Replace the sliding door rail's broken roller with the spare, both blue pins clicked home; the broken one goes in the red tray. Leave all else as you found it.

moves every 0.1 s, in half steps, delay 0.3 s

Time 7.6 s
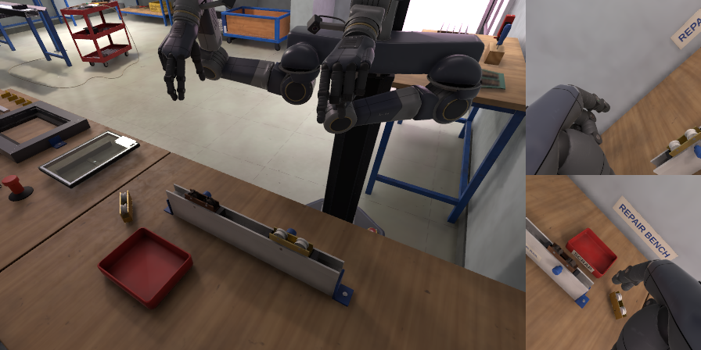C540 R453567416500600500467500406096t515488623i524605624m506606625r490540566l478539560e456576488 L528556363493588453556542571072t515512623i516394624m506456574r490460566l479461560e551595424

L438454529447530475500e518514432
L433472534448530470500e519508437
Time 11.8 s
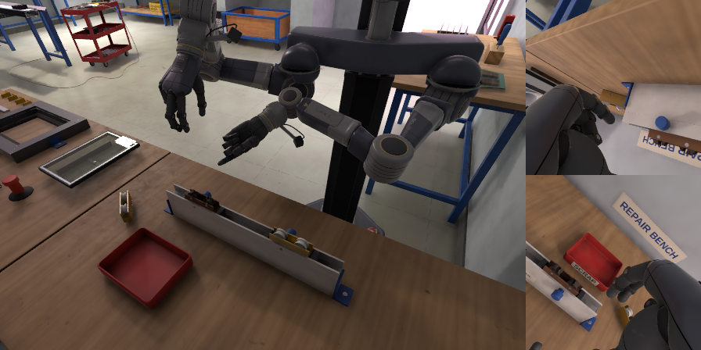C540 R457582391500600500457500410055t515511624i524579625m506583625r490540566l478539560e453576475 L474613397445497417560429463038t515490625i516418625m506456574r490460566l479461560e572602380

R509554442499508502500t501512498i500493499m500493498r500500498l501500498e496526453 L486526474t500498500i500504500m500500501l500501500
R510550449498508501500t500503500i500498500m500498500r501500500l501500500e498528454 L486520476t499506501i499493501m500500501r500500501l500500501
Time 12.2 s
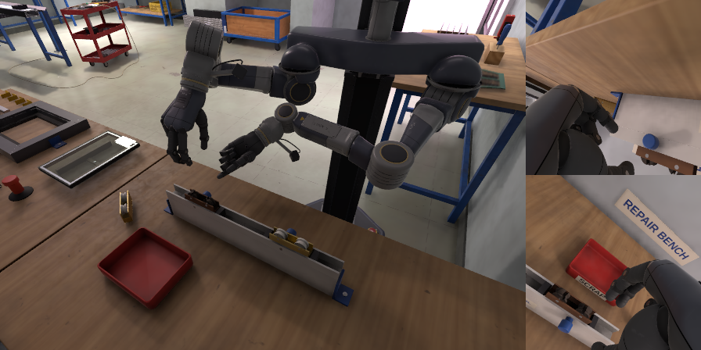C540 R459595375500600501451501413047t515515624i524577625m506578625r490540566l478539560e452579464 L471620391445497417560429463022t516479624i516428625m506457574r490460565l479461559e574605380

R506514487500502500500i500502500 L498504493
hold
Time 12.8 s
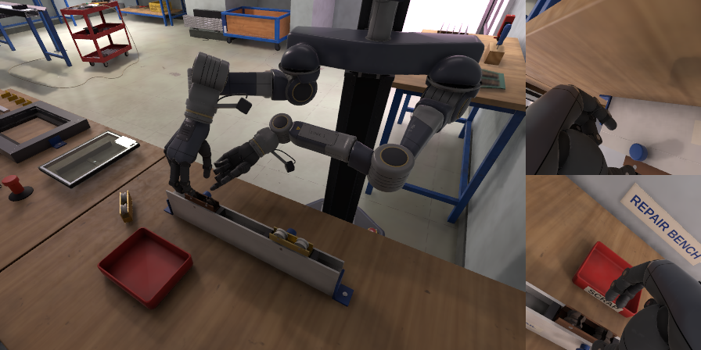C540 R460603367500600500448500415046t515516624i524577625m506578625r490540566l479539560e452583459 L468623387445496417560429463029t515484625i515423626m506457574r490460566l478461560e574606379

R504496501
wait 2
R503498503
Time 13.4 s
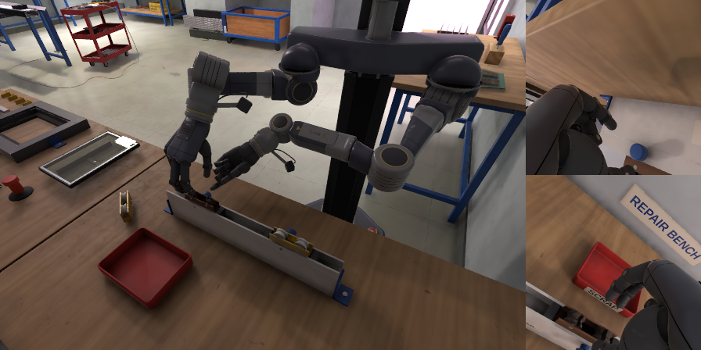C540 R460603367500600500448500415046t515516624i524577625m506578625r490540566l479539560e452582459 L468623387445497417560429463029t515484625i515423626m506457574r490460566l478461560e574606379

L494498484t500491499i500507499
L485498469t502478495i502520495m500500497r500500498l501500498
L483498464t500495499i500505499m500499500r500500501l501500500
L484498469t501487497i501513497m500500498r500500498l500500498
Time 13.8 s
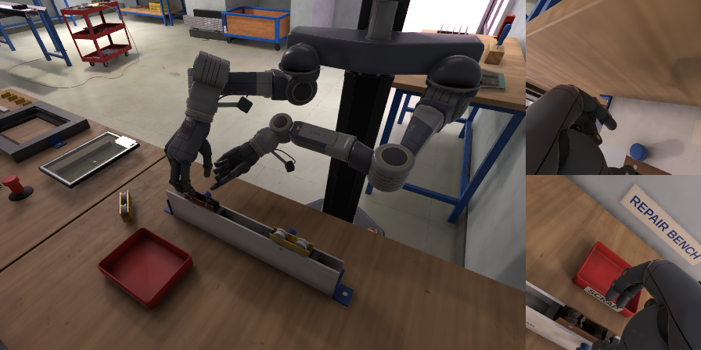C540 R460603367500600500448500415046t515516624i524577625m506578625r490540566l479539560e452583459 L467623386445497417560429463025t515481625i515425626m506457574r490460566l478461560e574606379

L486496474498500501500t499509502i499492502m500500502r500500501l500500501
L489496478i499493502
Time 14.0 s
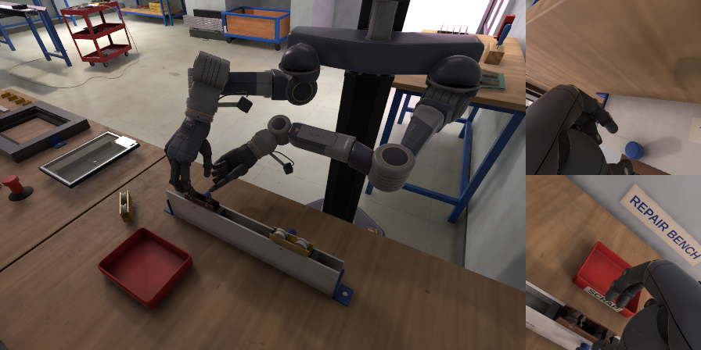C540 R460603367500600500448500415046t515516624i524577625m506578625r490540566l479539560e452583459 L465623382445496417560429463008t516469623i516436623m506457573r490460565l479461559e574606379

L493496486t499511502i499489502
Li499495501
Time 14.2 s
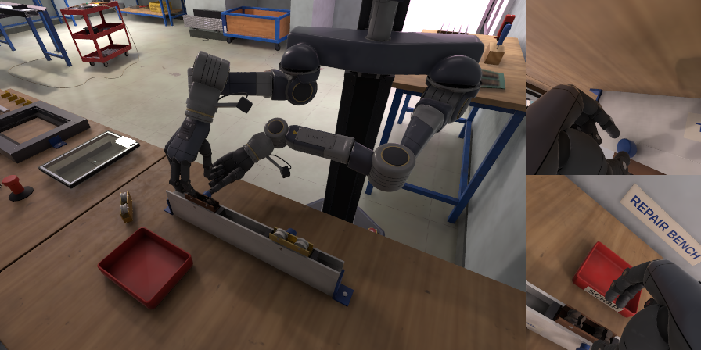C540 R460603367500600500448500415046t515516624i524577625m506578625r490540566l479539560e452583459 L463623379445496417560429463004t516467622i516439623m506456573r490460565l479461559e574605379

L502498501500500500500i500499500
hold
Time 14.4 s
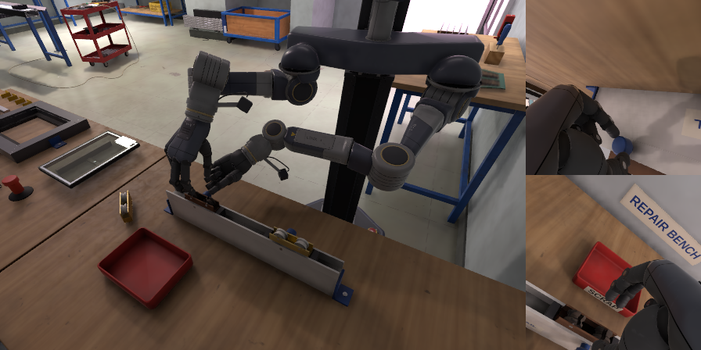C540 R460603367500600500448500415046t515516624i524577625m506578625r490540566l479539560e452583459 L462623377445495417561429464016t515474624i515431625m506456574r490460566l479461559e574605379

Rt500505500i500496500m500496500 Lt500494500i500504500
Ri500495500m500495500 L503498503t500494500i500505500
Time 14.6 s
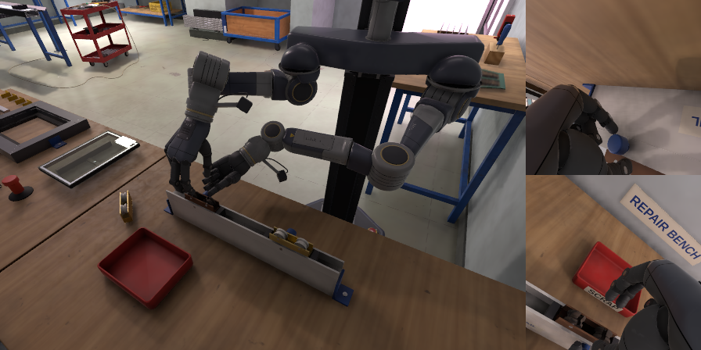C540 R460603367500600500448500415046t515516624i524577625m506578625r490540566l479539560e452583459 L462623376445496417561429464020t515478624i515428625m506456574r490460566l479461560e574605379

Rt500505500i500495500
Ri500499500m500499500 Lt500496500i500505500
Rt501513498i499494499m500494499r500500498l500500498 Lt500496500i500505500
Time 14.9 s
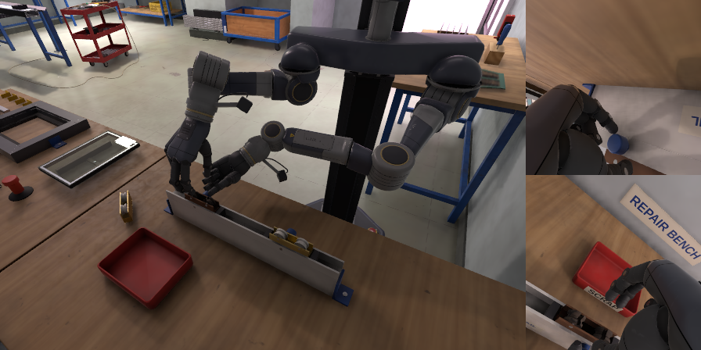C540 R460603367500600500448500415042t515518624i524575625m506576625r490540566l479539560e452583459 L462623376445496417561429464017t515475624i515430625m506456574r490460566l479461560e574605379

Rt500503500i500498500m500498500r500500499l500500499 Li500505500
Rt501512498i500493499m500493499r500500498l500500498 Lt500496500i499500500
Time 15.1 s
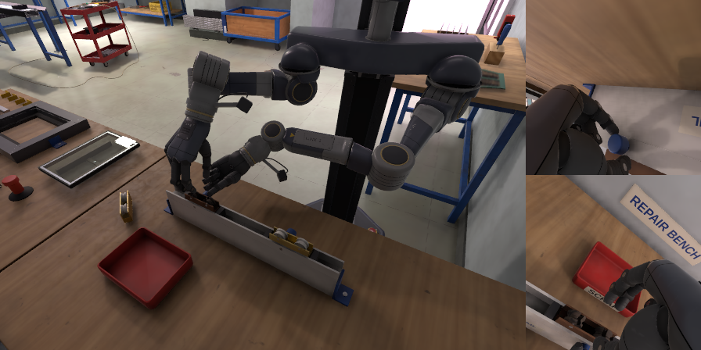C540 R460603367500600500448500415037t515521624i524572625m506573625r490540566l479539560e452583459 L462623376445496417561429464012t515472624i515433625m506456574r490460566l479461560e574605379

Rt499494501i501502501m500502501r500500501l500500501 Lt500499500i500503499
Lt501487496i502515495m500500498r500500499l500500499
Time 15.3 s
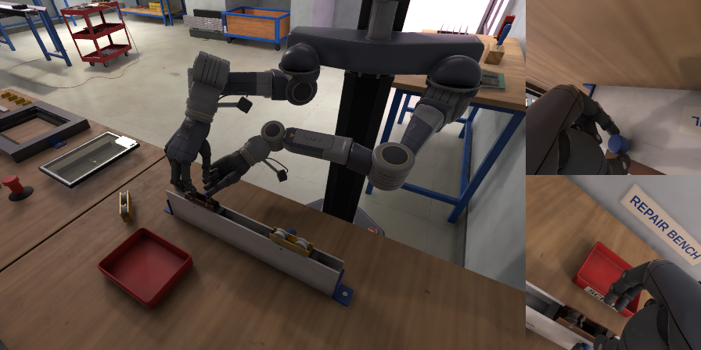C540 R460603367500600500448500415029t516527624i523570625m506571625r490540565l479539559e452583459 L462623377445496417561429464009t515470624i515435626m506456574r490460566l479461560e574605379

Lt503475490i505528489m500500497r500500497l501500497
Lt504467485i507534484m500500497
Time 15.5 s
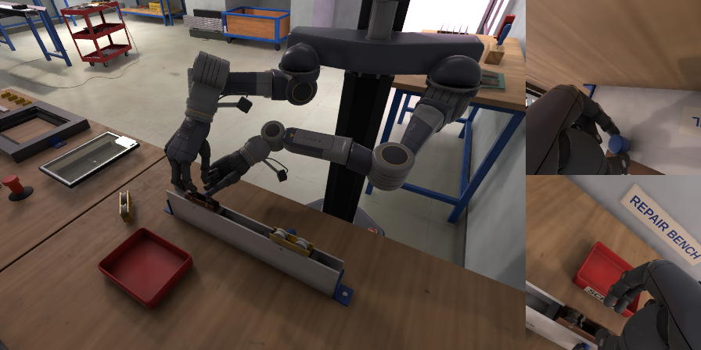C540 R460603367500600500448500415023t516530623i523567625m506568625r490540564l479539558e452583459 L462623377445496417561429464008t515469625i515435626m506456574r490460566l479461560e574605379

Lm500500497r500500497
R504502501 Li506533484m500500497r500500497l501500497
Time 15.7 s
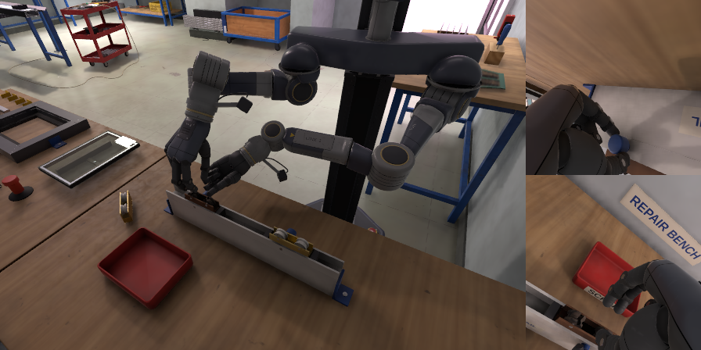C540 R460603367500600500448500415031t515524624i524570626m506571625r490540566l478539559e452583459 L462623376445496417561429464006t515468624i515436625m506456573r490460565l479461559e574605379

R502520501 L507498506m500500497
R501540502499500502500 L509500513502498501500m500500497r500500497
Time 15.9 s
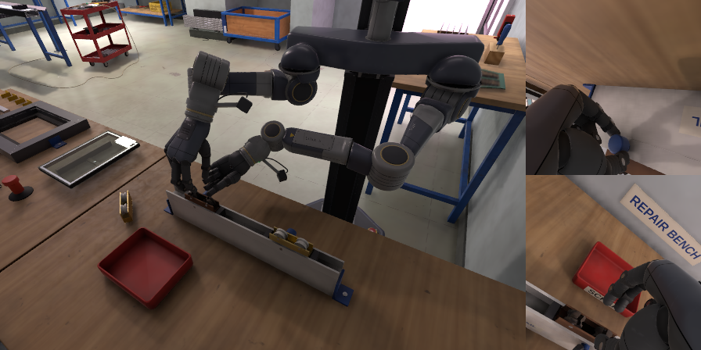C540 R460603367500600500448500415034t515523624i524571626m506572626r490540566l478539559e452583459 L462623376445496417561429464005t515467624i515437625m506456572r490460563l479461557e574605379

R501544502 L513500520m500500497r500500497l500500498
R503540503 L517498529
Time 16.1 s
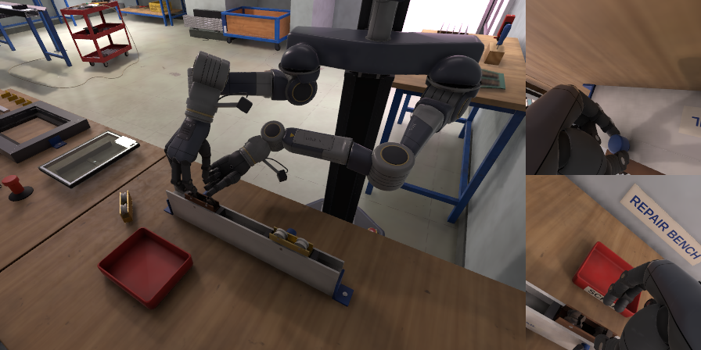C540 R460604367500600500448500415034t515522624i524571626m506572626r490540566l478539559e452584459 L462623376445496417561429464005t515467624i515437625m506456570r490460562l479461556e574605379

R503534503e498518508 L521498537500502500500t504468485m500500497r500499498l500499498
R505528503 L523498539
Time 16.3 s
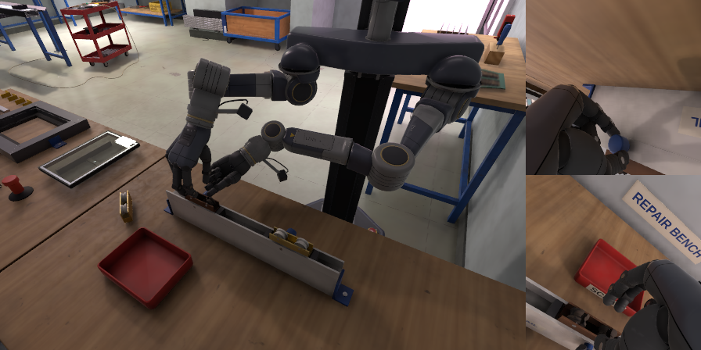C540 R460609367500600500448500415034t515522624i524571626m506572626r490540566l478539559e452587460 L462623377446496416561429464005t515467624i515437625m507456568r490460560l480461554e574605379

R503514503 L518498527
R502504501 Lm500499498r499499499l500499499
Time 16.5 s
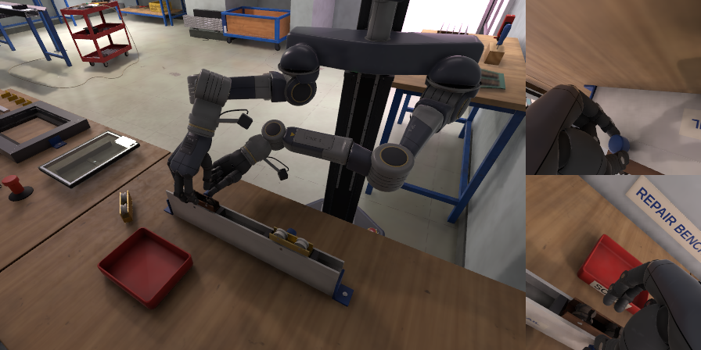C540 R460614367500600500448500415034t515522624i524571626m506572626r490540566l478539559e452589461 L463623379446496416561429464005t515467624i515437625m507456566r490460559l479461553e574606379

hold
hold
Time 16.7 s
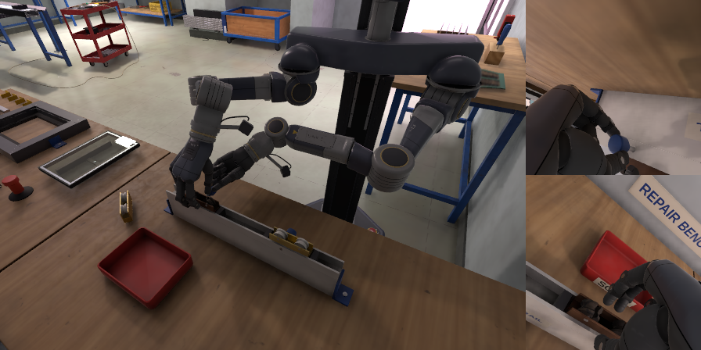C540 R460616367500600500448500415034t515522624i524571626m506572626r490540566l478539559e452590462 L466623383445496417561429463005t515467624i515437625m507456565r491459558l479460552e574606379

Lr500499499l500499499
hold
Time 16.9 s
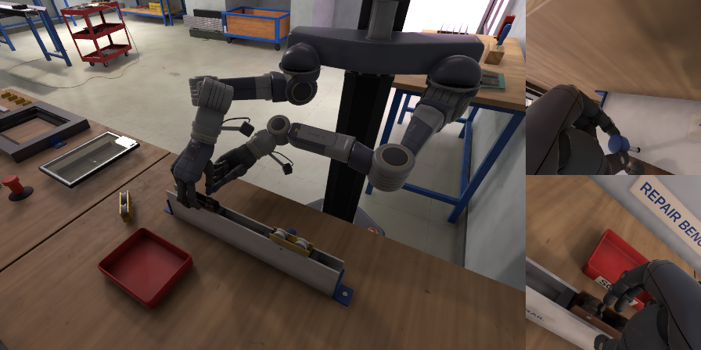C540 R460617367499600500448500415034t515522624i524571626m506572626r490540566l478539559e452590462 L466623383445496416561429463005t515467624i515437625m507455564r490459557l479459552e574606379

Rt500505500i500494500m500495500 Lt503473488i505529487r500499499
Lt503476490i505526489r500499499
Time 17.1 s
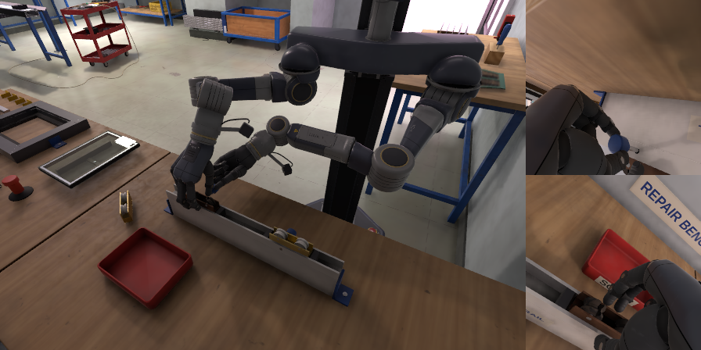C540 R460617367500600500448500415034t515522624i524571626m506572626r490540566l478539559e452590461 L466623383445496416561429463006t515467624i515437625m507455563r490458556l478458551e574606379

Rt500505500i500493500m500494500 Lt503478492i504524491
Rt500504500i500493500m500494500 Lt502480493i504522492
Rt500504500i500493500m500494500 Lt502481493i504521492
